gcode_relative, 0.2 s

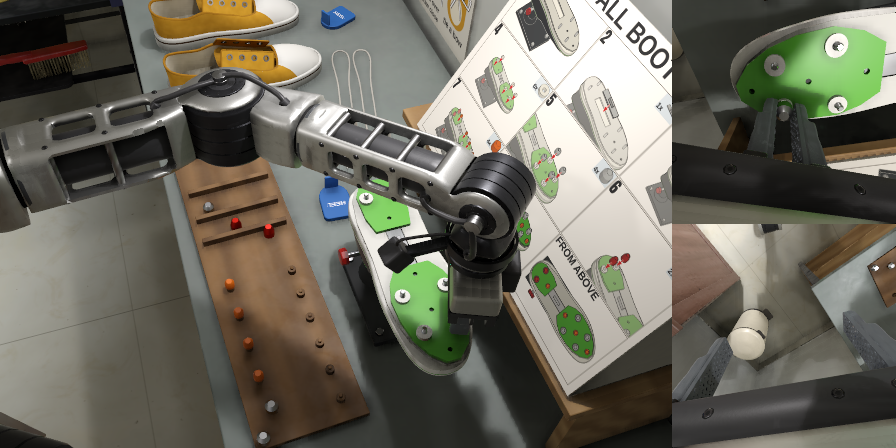R 321 -98 355, 0 0 -100, 0 100 0, 110. L 580 244 178, 0 0 -100, 2 100 0, 15. Base. Camera 474 -176 873, -5 61 -79, 100 9 0

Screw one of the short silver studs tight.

T2 G91 G1 X0.0 Y0.0 Z0.0 A0.0 B0.0 C-10.2 S25.4
